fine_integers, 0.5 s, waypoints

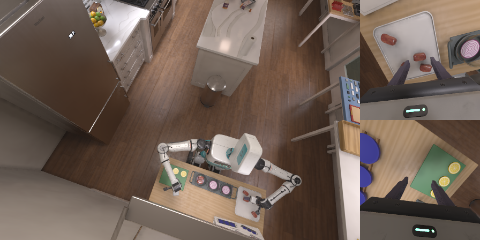R 410 -340 213, 0 0 -100, -94 -33 0, 80. L 328 367 156, 0 -1 -100, -15 -99 1, 72. Base. Camera 397 -417 1704, -38 -4 -92, -28 96 8
40977,-33983,21278,-25652,18129,-89,8033,32773,36737,15578,31271,-2364,29,7186,0,0,0

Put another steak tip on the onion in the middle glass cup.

40984,-33973,21280,-25654,18128,-90,8034,33550,36818,9774,31333,-1527,13,7186,6,-3,-1
